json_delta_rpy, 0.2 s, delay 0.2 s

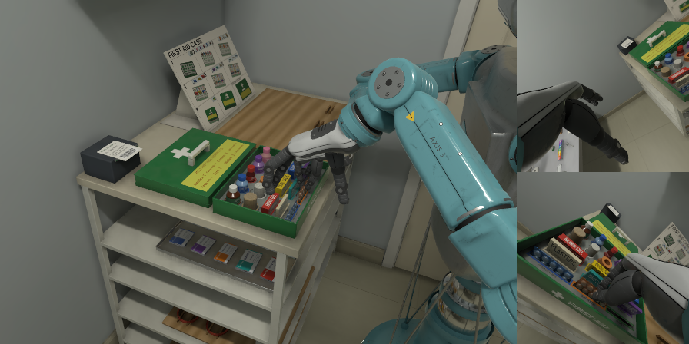R 479 -36 59, 2 -1 -100, 98 -21 2, 0, tips 15 39 125, 16 54 126, 6 44 68. L 441 321 293, 0 0 -100, -100 0 0, 96, tips 15 12 123, 21 -106 124, 4 -106 125. Base. Camera 396 864 680, 19 -81 -55, -97 -26 4

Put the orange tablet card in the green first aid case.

{"right": {"position": {"x": -2.5, "y": 0.7, "z": -5.4}, "rotation": {"roll": -0.7, "pitch": -4.1, "yaw": 0.0}}}
